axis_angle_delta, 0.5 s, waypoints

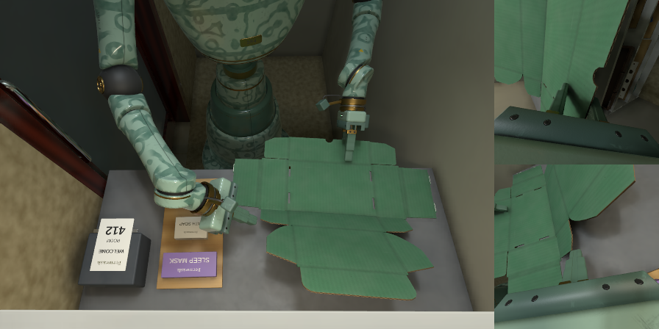R 574 -133 905, 31 63 -72, 90 -45 -1, 0. L 462 177 848, 75 -29 -60, -56 22 -80, 32. Base. Camera 761 -179 1597, -42 10 -90, 28 96 -2

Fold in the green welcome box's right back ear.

right position: 0.1 0.0 0.0; rotation: 0.77 0.64 -0.02 0.1
left position: 0.1 -0.1 1.1; rotation: 0.27 0.96 -0.01 0.8; gripper: 1.3
base: 0.0 0.0 0.0
